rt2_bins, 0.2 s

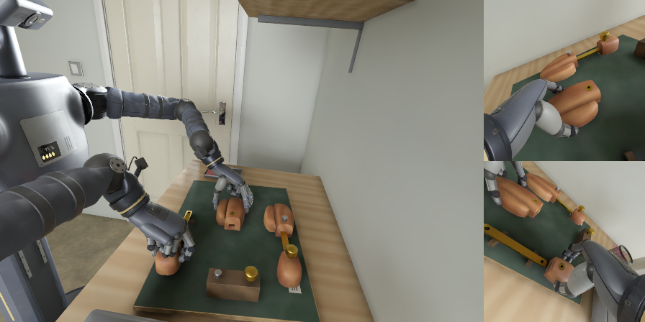R 460 -141 53, -1 1 -100, 100 2 -1, 44, tips 15 16 124, 24 74 125, 6 76 125, -10 42 56, -22 41 51. L 571 79 33, 3 -31 -95, -100 -3 -2, 77, tips 15 -3 125, 24 -97 126, 6 -95 126, -9 -40 58, -21 -41 53. Base. Camera 616 -517 461, -3 91 -41, 99 7 8

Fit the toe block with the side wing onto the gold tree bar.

0 128 128 128 128 128 128 177 128 128 128 128 128 128 128 128 128 128 128 128 128 128 128 119 132 139 128 128 128 90 128 126 128 128 129 128 128 129 128 127 127 127 128 127 127 128 128 128
